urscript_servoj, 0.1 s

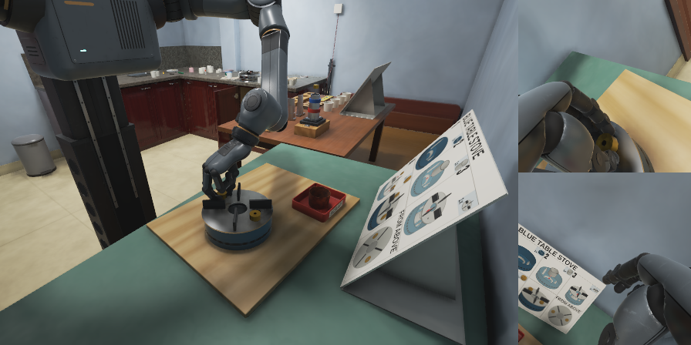R joints 111 35 -66 66 -103 90 -126, 599 68 557, 0 0 -100, 100 0 0, 96, tips 17 -13 122, 29 106 123, 6 107 125, -18 107 121. L joints 83 41 -120 86 -23 33 75, 448 2 83, 1 0 -100, 38 92 0, 15, tips 15 -32 123, 25 -64 125, 6 -62 124, -14 -42 57. Torso joints 778. Camera 823 -385 424, -50 73 -47, 83 56 -1
servoj([1.9351, 0.6155, -1.1571, 1.1526, -1.7928, 1.5662, -2.1992]) # right
rq_move(0) # right
set_thumb([0.017, -0.013, 0.122]) # right
set_index([0.029, 0.106, 0.123]) # right
set_middle([0.006, 0.107, 0.125]) # right
set_ring([-0.018, 0.107, 0.121]) # right
servoj([1.4412, 0.7146, -2.0982, 1.5025, -0.4049, 0.5716, 1.3080]) # left
rq_move(215) # left
set_thumb([0.015, -0.032, 0.123]) # left
set_index([0.025, -0.064, 0.125]) # left
set_middle([0.006, -0.062, 0.124]) # left
set_ring([-0.014, -0.042, 0.057]) # left
set_torso([0.778])

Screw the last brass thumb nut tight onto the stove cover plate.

servoj([1.9376, 0.6120, -1.1571, 1.1506, -1.7928, 1.5678, -2.1981]) # right
servoj([1.4424, 0.6598, -2.0929, 1.4175, -0.4219, 0.7144, 1.2139]) # left
rq_move(254) # left
set_thumb([0.017, -0.037, 0.122]) # left
set_index([0.025, -0.062, 0.125]) # left
set_middle([0.006, -0.060, 0.124]) # left
set_ring([-0.013, -0.042, 0.056]) # left
